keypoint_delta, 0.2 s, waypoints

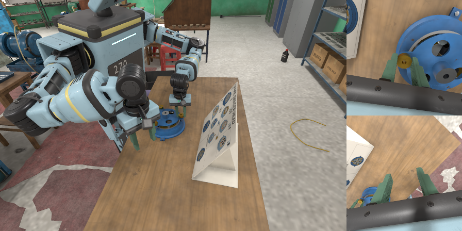R -117 431 427, 0 100 0, -78 0 -63, 50. L 2 656 840, 0 100 0, -100 0 7, 27. Base. Camera 745, -4 62 79, 100 6 0

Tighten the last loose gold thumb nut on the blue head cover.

R500500500 L500500499530500510471501495 B500500500
